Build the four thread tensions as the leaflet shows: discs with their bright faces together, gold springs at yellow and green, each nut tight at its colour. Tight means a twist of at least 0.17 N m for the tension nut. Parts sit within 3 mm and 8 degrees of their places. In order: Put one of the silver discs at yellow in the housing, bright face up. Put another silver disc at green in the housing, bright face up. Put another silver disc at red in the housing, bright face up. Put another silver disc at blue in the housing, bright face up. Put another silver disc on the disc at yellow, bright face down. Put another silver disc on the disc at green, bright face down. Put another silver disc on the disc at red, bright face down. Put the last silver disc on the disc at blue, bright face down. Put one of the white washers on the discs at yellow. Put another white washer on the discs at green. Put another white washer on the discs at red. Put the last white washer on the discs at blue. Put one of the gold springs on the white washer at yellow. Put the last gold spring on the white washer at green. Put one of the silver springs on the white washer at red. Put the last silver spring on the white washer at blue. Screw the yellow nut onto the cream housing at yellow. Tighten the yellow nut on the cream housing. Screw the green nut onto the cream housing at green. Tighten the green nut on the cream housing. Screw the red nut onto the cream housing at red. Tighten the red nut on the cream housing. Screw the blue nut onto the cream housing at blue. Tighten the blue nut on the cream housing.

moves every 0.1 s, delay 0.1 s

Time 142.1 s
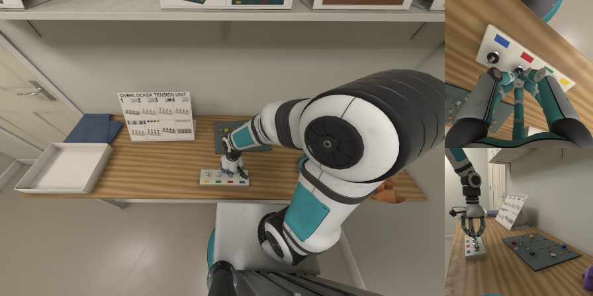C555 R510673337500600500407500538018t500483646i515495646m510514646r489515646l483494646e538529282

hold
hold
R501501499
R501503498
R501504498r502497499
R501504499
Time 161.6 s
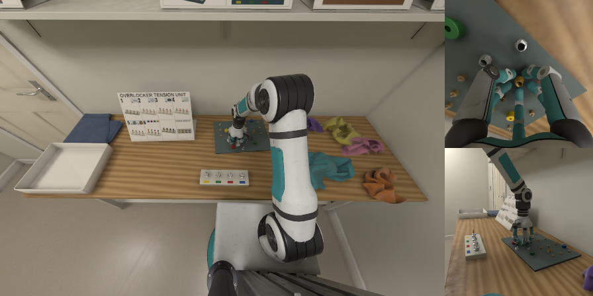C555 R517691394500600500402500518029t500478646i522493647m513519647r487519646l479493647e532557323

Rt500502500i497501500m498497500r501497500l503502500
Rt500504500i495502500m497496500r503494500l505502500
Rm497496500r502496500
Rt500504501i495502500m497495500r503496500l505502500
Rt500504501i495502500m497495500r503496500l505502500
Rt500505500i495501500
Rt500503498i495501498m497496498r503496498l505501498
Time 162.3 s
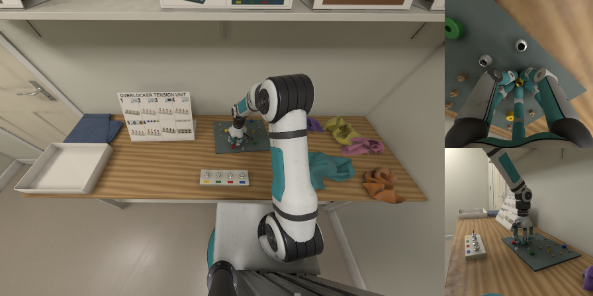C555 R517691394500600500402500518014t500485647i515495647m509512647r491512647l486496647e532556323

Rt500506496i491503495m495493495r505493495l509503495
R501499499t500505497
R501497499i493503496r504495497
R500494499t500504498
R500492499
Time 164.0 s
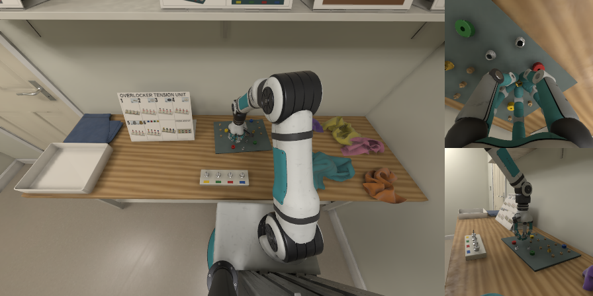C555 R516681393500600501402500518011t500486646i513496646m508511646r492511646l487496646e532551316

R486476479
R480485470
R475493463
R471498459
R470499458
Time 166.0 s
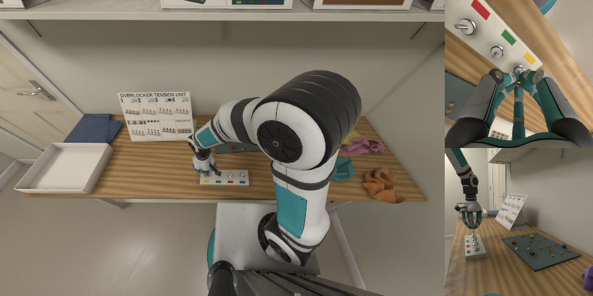C555 R474675335500600500402500518011t500486646i513496646m508511646r492511646l487496646e522536285

hold
R501500499
hold
R501501499
R501504499
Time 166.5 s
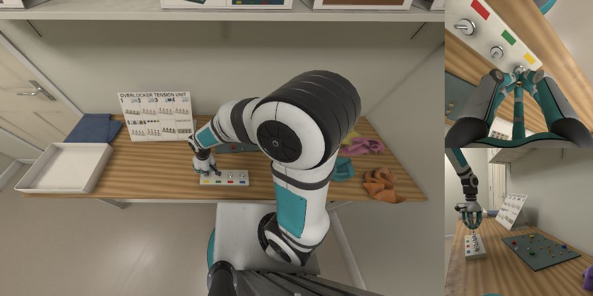C556 R478672338500600500402500519011t500486646i513496646m508511646r492510646l487496646e525533288

R501506499
R501508499
R501510499
R501510500
R501508500
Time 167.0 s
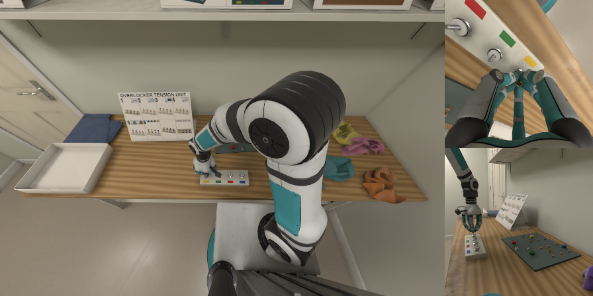C556 R478677338500600500402500519011t500486646i513496646m508511646r492510646l487496646e522535291

R501506499
R501503499t500503499i494502497m497496498r503496498l506502497
Rt500501499i498501499m499499499r501499499l502501499
Rt500499500i501500500m500501500r500501500l499500500
hold
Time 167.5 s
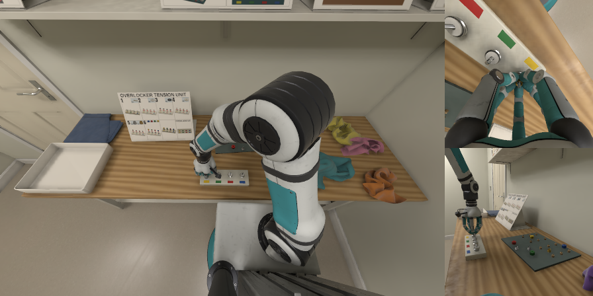C555 R475682335500600500402500518013t500485646i514496647m509512646r491511646l486496647e518539289

Rt500499500i501500500m501500500r499500500l499500500
Rt500499500m501501500r499501500
Rt500497500i503499500m502502500r498502500l497499500
Rt500494500i506498500m504505500r496505500l494498500
Rt500494500m503505500r497505500l494498500
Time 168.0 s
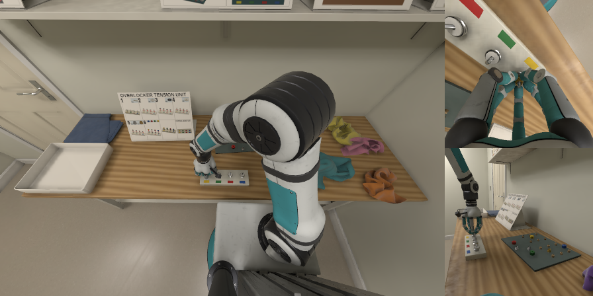C556 R478679338500600500402500519019t500482646i517495647m511514646r489514646l484495646e521536292

hold
Rm501502500r499503500
hold
hold
hold
R501495499
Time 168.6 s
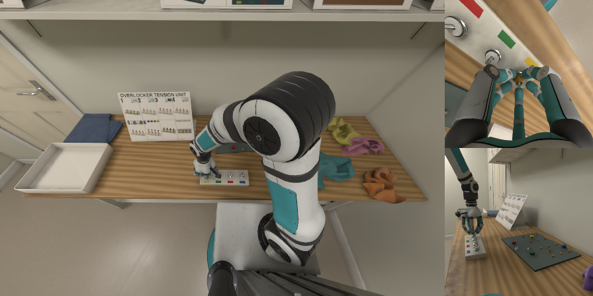C556 R478679338500600500402500519028t500478646i521493647m513518646r487518646l479494647e521536292

R501489499
R502483500
R503481501
R509483508
R516488517
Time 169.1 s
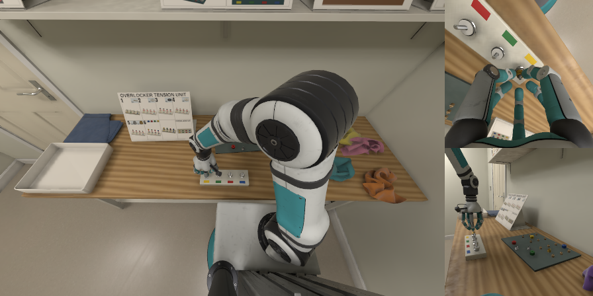C556 R480671339500600501402500519028t500478646i521493647m513518646r487518646l479494647e526533288

R524493526
R531497533
R535499537
R536499538
R537499539
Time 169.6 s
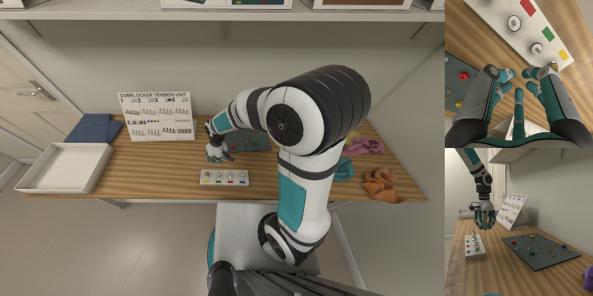C555 R492673355499600500402499518028t500478646i521493647m513518646r487518646l479494647e527537292

R537499539
R537499539
R537499539
R537499539
R537499539
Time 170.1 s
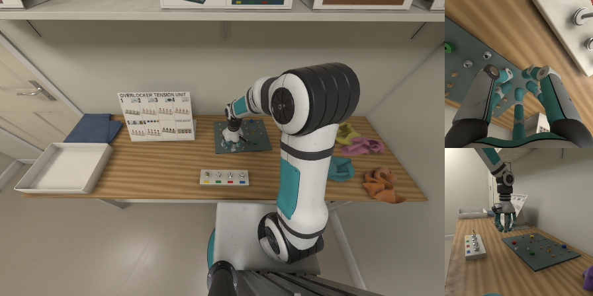C555 R512673377499600500402499518028t500478646i521493647m513518646r487518646l479494647e533542304

R537499538
R537499538
R537499539
R536500539
R536500538
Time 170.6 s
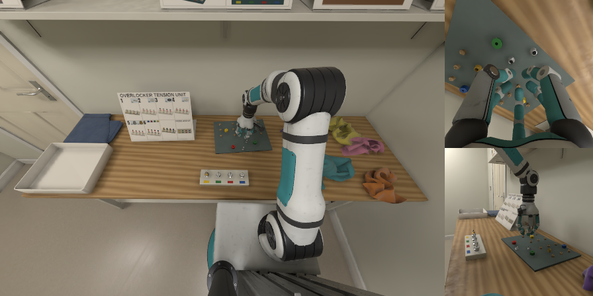C555 R532673400500600500402500518028t500478646i521493647m513518646r487518646l479494647e539550317

R535500536
R530500531
R524502524
R517503516
R510504510
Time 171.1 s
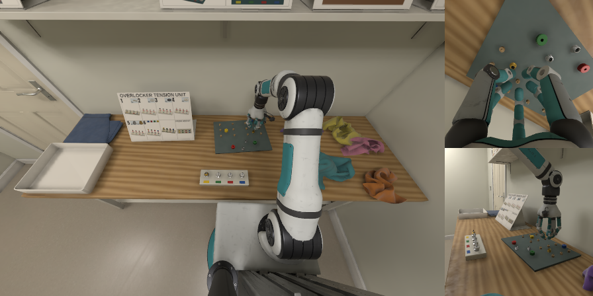C555 R546674415500600500402500518028t500478646i521493647m513518646r487518646l479494647e545560327

R505503504
R502503500
hold
hold
hold
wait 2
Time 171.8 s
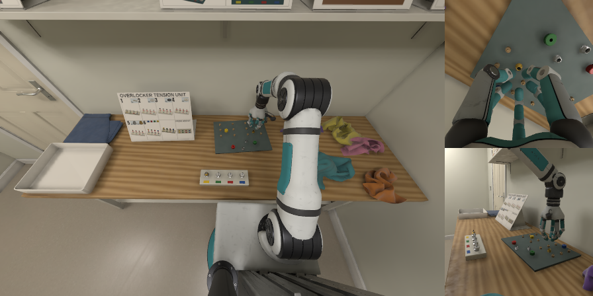C555 R547676417500600500402500518028t500478646i521493647m513518646r487518646l479494647e546561328

hold
R501503500
R501508500
R501515499
R501521499
R501523499
R501522499
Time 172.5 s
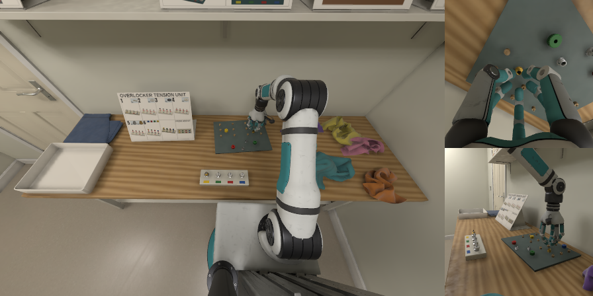C555 R548684417500600500402500518028t500478646i521493647m513518646r487518646l479494647e546565332

R501517499
R501512499
R500506499
R500502499
hold
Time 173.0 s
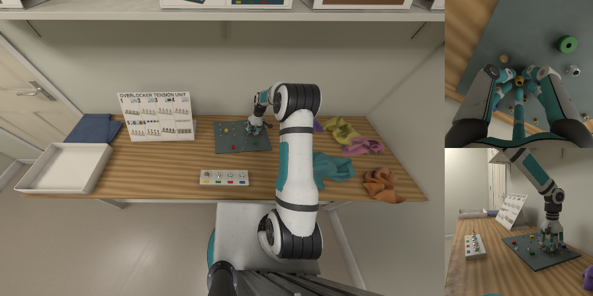C555 R547691417500600500402500518028t500478646i521493647m513518646r487518646l479494647e546568334

Rt500501500i498500500m499499500r500499501l502500500
R501499499t500505500i495501500m497496500r502497501l505501500
Rr504494500
Rt500505500i494502500m497496500r503495500l505502500
Rt500505500i495502500m497496500r503495500l505502500
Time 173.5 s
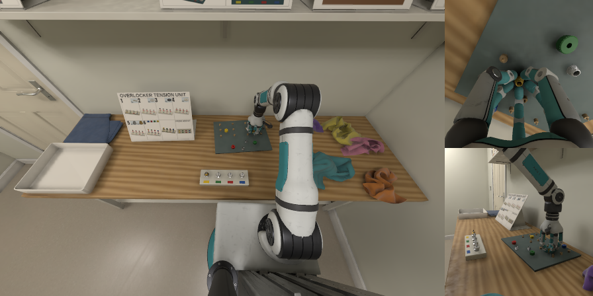C555 R547691417500600500402500518019t500483646i516494647m510514647r490514647l484495647e546568334

Rt500501500i498501499m499499499r501498499l502501499
Rt500504498i493502496m496495497r504494496l506502497
Rt500505497i491503495m495493495r506493495l508503495
Ri492503496m495494497
R501498499m496495497
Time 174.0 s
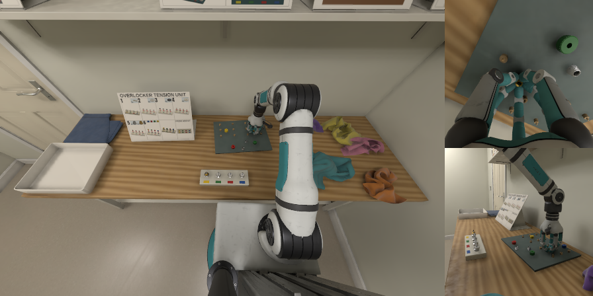C555 R547691417500600500402500518011t500486646i513495646m508511645r492511646l487496646e546568334

R501496499r504494497
R501493499
R501492499
R500491499
R500491499
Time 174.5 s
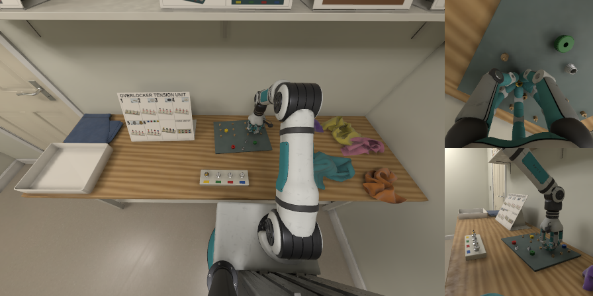C555 R547688417500600500402500518011t500486645i513496646m508511646r492511646l487496646e546567333

hold
R501498499
hold
hold
R501495499
R500489499
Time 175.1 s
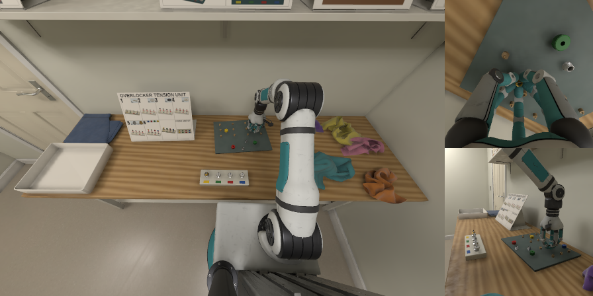C555 R547686417500600500402500518011t500486645i513496646m508511646r492511646l487496646e546566332

R499479497
R497472493
R491472485
R485477477
R478486468
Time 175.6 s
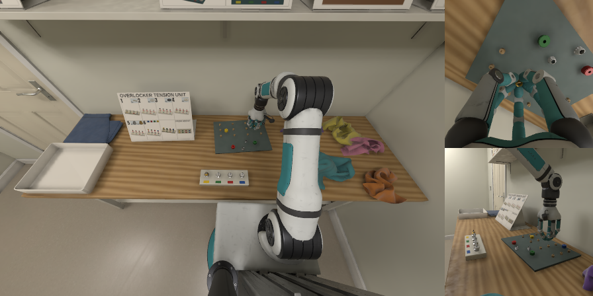C555 R542673409500600501402500518011t500486645i513496646m508511646r492511646l487496646e544556324

R473494461
R471498457t500503499r505494496l506502497
R470499456
R470499456
R470499456
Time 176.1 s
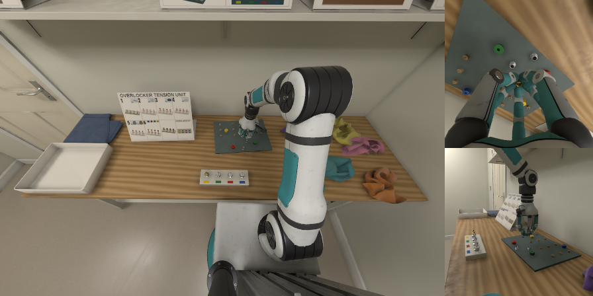C555 R527673388500600501402500518011t500486646i513496646m508511646r492511646l487496646e538545310

R470499455
R470499455
R470499456
R471499456
R471499456
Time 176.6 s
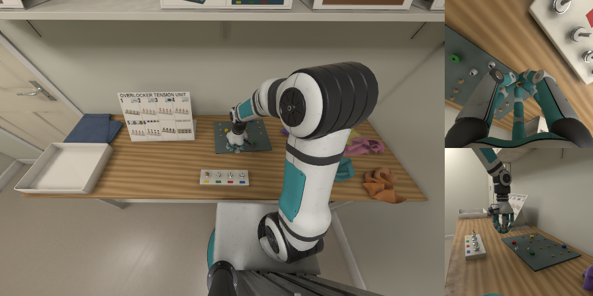C555 R510673364500600501402500518011t500486646i513496646m508511646r492511646l487496646e533537295

R470499456
R470499456
R472500458
R476501465
R481501472
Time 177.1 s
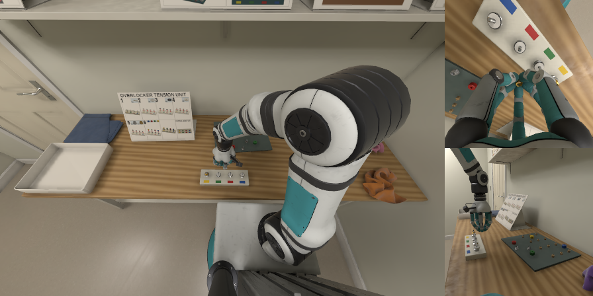C556 R499670344501600501402500519011t500486646i513496646m508511646r492511646l487496646e534531286

R487502480
R492503487
R497503494
R500503497
R501501499
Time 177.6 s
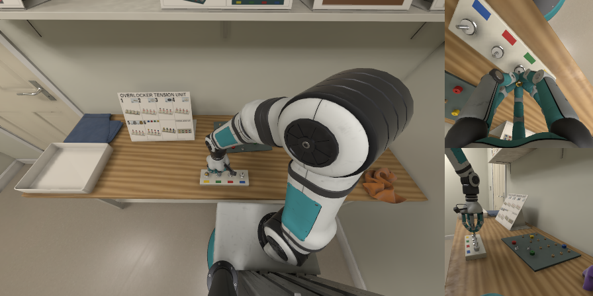C555 R494672338500600501402500519011t500486646i513496646m508511646r492511646l487496646e532531284

hold
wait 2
R501500500
R500502500
R500504499
R501506499
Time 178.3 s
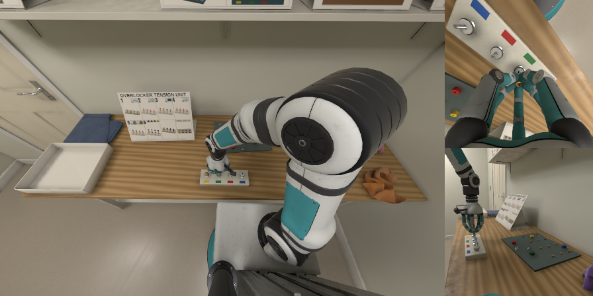C555 R494673338500600500402500519011t500486646i513496646m508511646r492511646l487496646e532531285

R501508499
R501510499
R501510499
R501509500
R501506500
